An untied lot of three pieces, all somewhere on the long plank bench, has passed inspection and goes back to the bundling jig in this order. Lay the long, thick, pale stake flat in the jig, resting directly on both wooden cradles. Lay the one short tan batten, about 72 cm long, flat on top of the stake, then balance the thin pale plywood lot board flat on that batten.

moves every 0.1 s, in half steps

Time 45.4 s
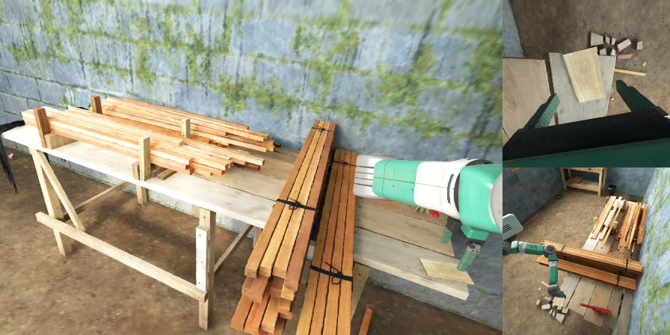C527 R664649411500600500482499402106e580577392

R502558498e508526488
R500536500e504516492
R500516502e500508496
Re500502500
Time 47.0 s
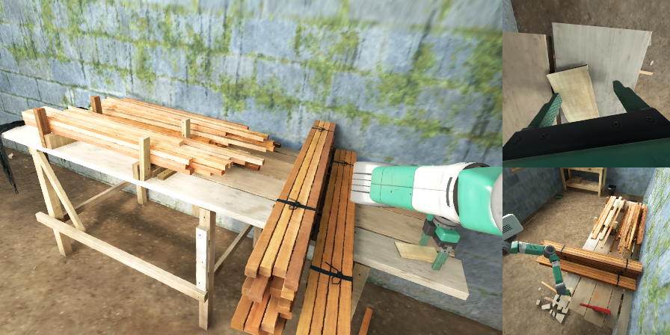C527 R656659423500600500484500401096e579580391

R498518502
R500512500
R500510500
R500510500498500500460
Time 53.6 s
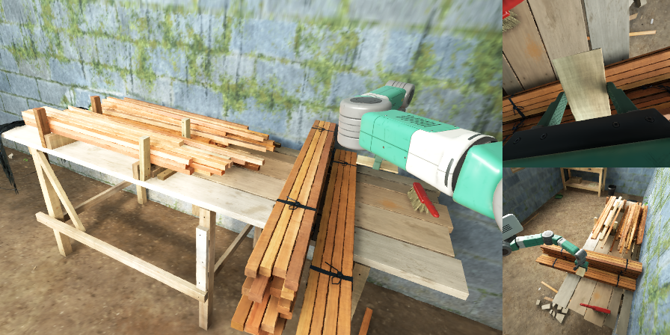C527 R615602468500600500459500409074e565546397

hold
R496500504
hold
hold
hold
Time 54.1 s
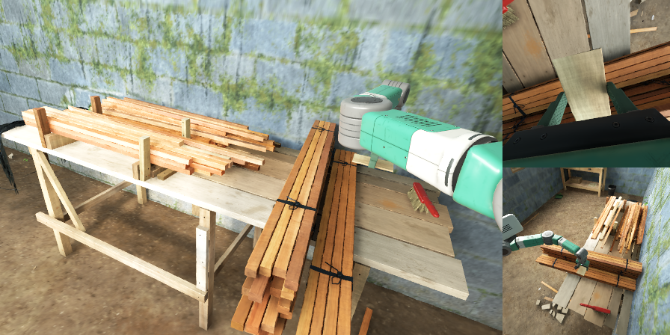C527 R613602469499600500458500409074e566546397

B500503500
B500508500
B500513500
B501517500
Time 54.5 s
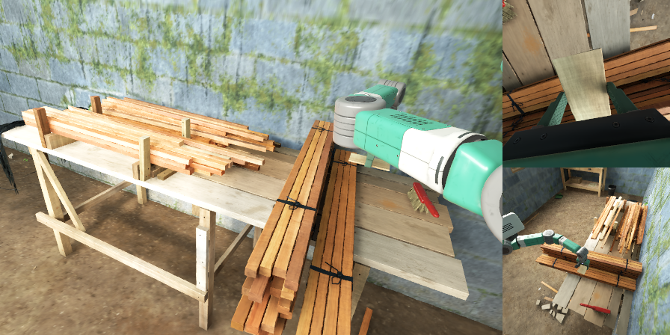C527 R610602471499600500458500409074e563546398

B501521499
B501525499
B501530499
B501534500
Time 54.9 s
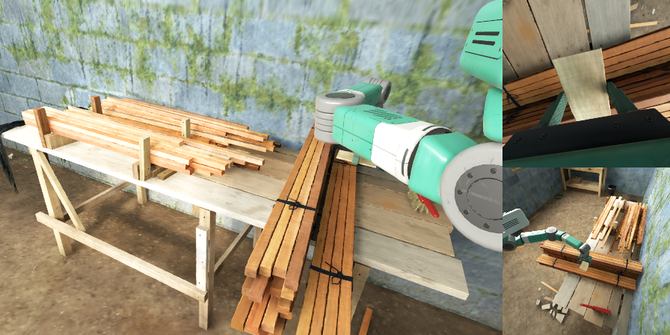C527 R600602476499600500458500409074e553546403

B501537500
B501540499
R500500500 B502544499
B502548499
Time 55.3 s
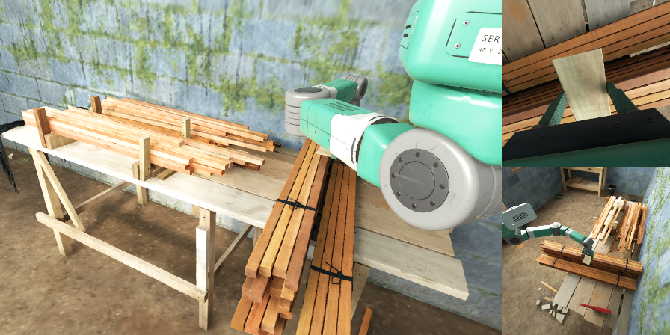C527 R583602483499600500458500409074e538546410

B502551499
B502554499
B501556499
B501559498
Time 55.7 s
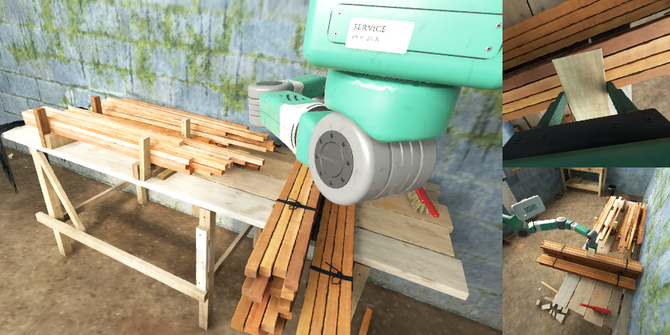C527 R562602493499600500458500409074e517546420

B502562498
B502565499
B502566499
B502568499
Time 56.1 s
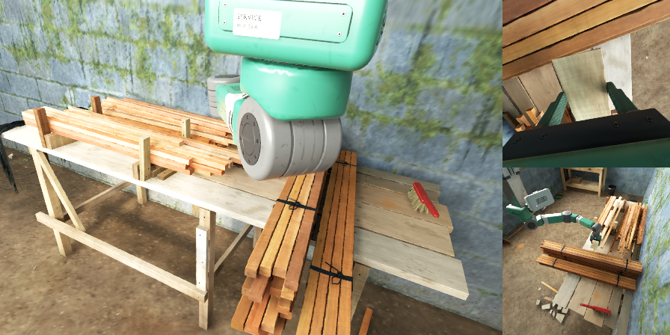C527 R537602505499600500457500410074e491546432

B502570498
B502572498
B501573499
B501574499
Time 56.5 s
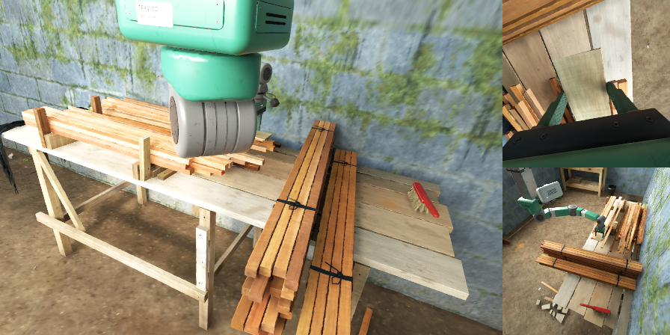C527 R508602519499600500457500410074e463546446

B502574498
B502575498
B501575499
B501575499
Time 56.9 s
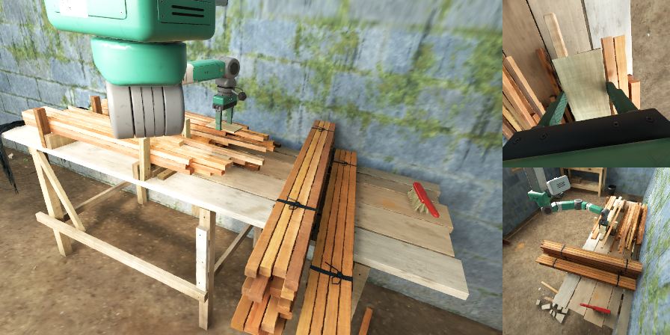C527 R479602533499600500456500410074e434546460

B502574498
B501574498
B500574499
B501572499
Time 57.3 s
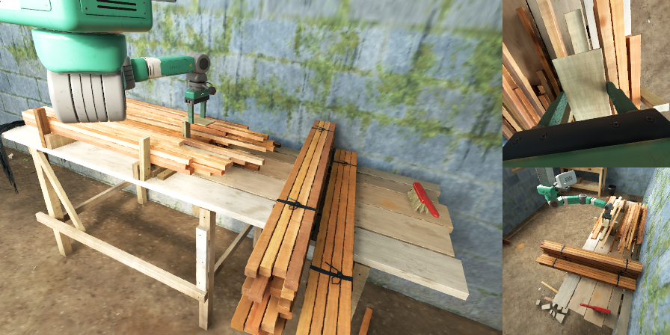C527 R450602546499600500456500410074e404546474

B502571498
B501569498
B500568499
B500566499
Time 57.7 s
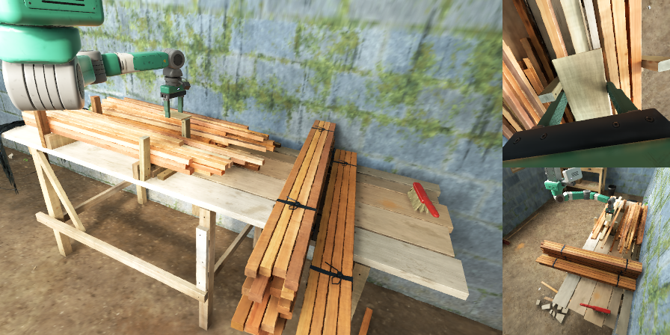C527 R423602559499600500456500410074e377546487

B501564499
B501562499
B500559499
B500556498
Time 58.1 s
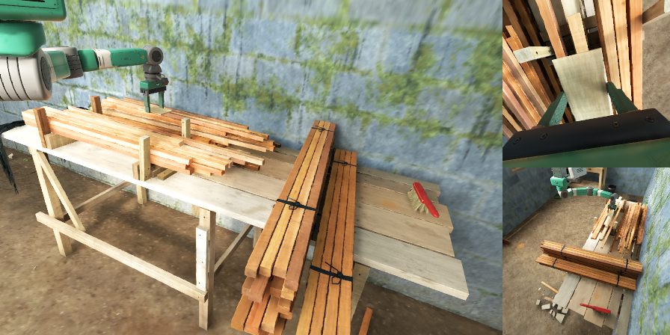C527 R400602570499600500455500411074e352546499

B500552499
B500550499
B500547499
B500543499
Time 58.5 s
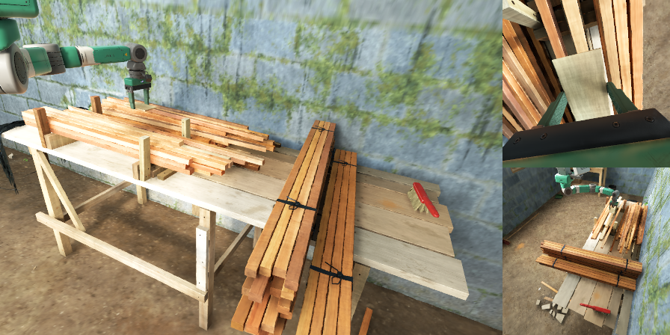C527 R381602579499600500455500411074e333546508

B500540499
B500536499
B500532499
B500528500
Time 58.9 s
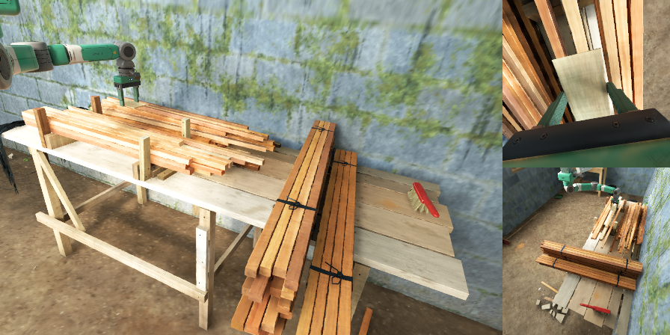C527 R368602586499600500455500411074e318546515

B500524500
B500520500
B500516499
B500512499
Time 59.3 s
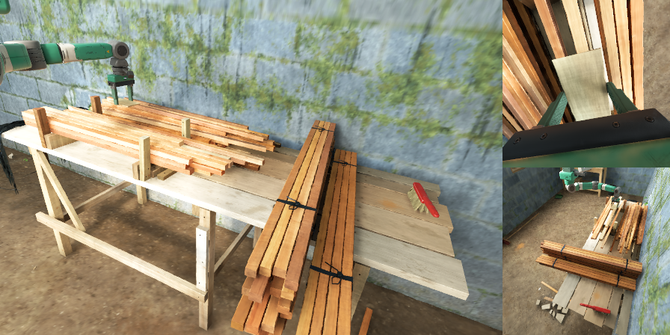C527 R360602589499600500455500411074e310546519

B500507500
hold
hold
hold
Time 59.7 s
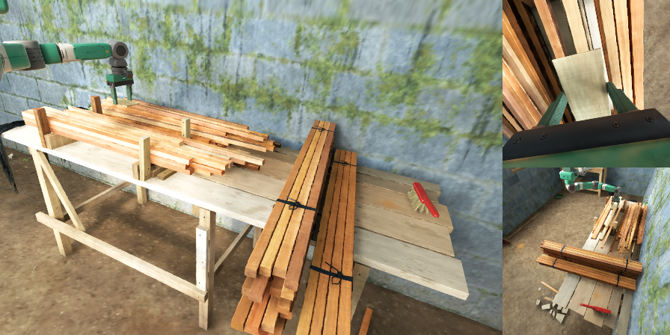C527 R359602590499600500455500411074e309546520

hold
hold
R498508500
R496520500
R492540498500498500500
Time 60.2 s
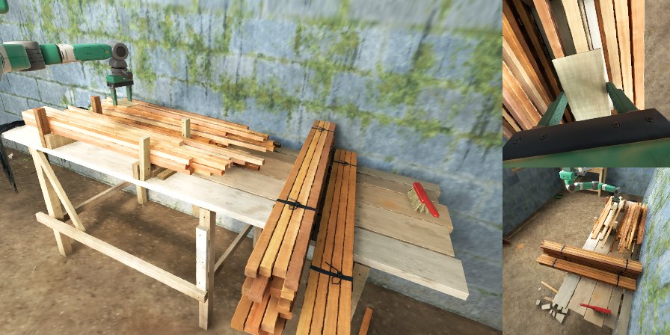C527 R359604590499600500455500411074e308547519

R488556498500496500500
R486574498500496500500
R486584500500496498500e496540492
R492582500e500538492
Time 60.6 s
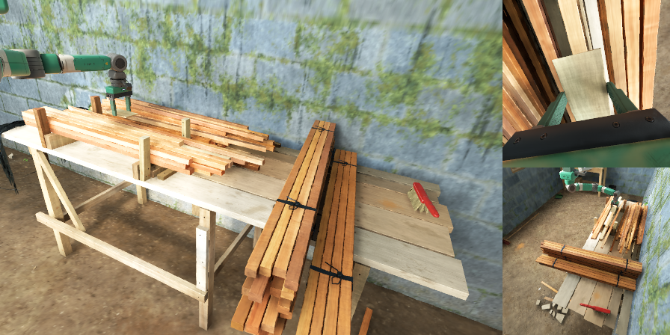C527 R356618589500600500457500410074e308555518

R496570500e504530494
R500550500
R500532500
R498520500
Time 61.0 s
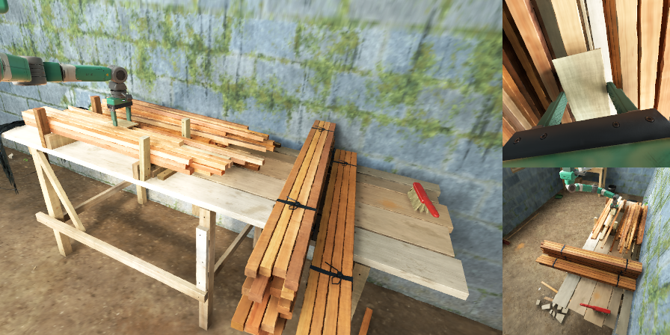C527 R356629589500600500457500410074e309560517

R498514500
R500508500
hold
hold
R500500500
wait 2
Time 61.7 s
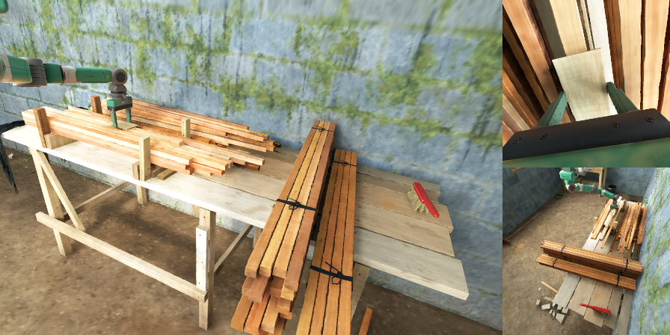C527 R356630589500600500457500410074e309561517

hold
R500500500500500500512
R500502500
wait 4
R502502500
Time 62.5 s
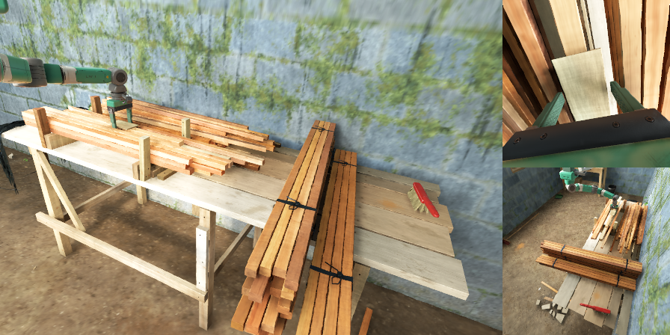C527 R356631589500600500457500410086e309561517

hold
hold
hold
R498496500
R500486500
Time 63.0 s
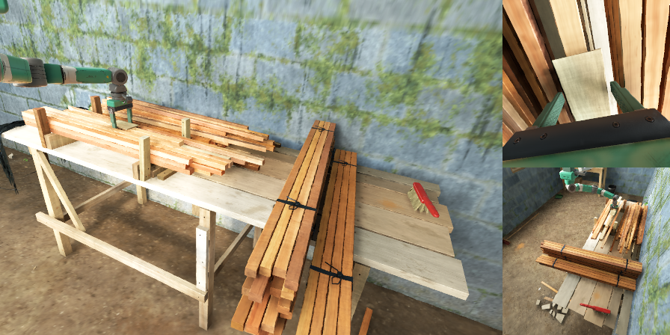C527 R356630589500600500457500410086e309561517

R500468500
R500446500
R500424500500498502524
R500406500e490450506
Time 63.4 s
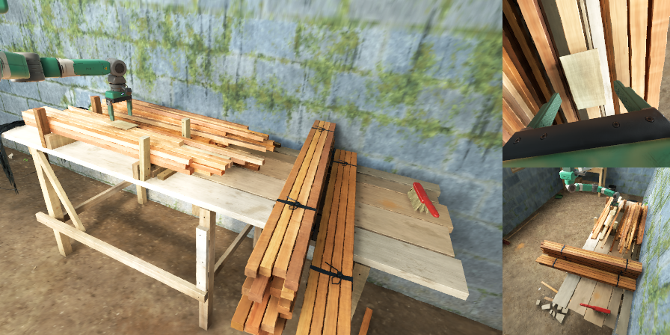C527 R356618589500600500458500409108e307557518

R502400500e492446506
R500408500e494454504
R500424500e498460504
R500446500
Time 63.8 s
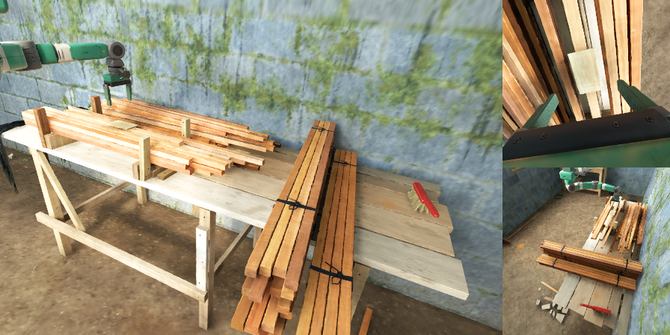C527 R356601589499600500458500409110e306547519

R500468500
hold
hold
R500500500
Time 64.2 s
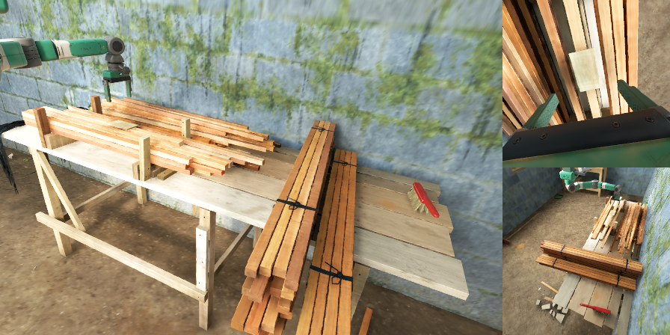C527 R356598589499600500458500409110e306545519

hold
hold
hold
hold
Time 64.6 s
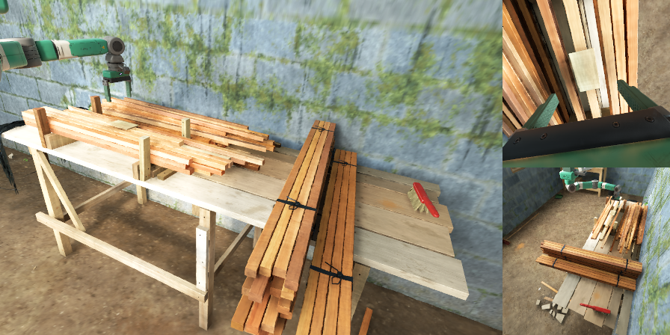C527 R356598589499600500458500409110e306545519

hold
hold
hold
hold
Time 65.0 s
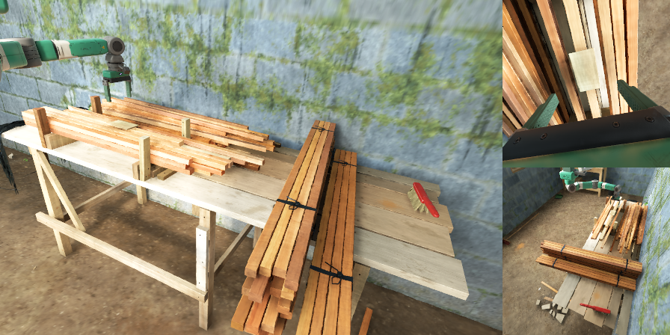C527 R356598589499600500458500409110e306545519

done
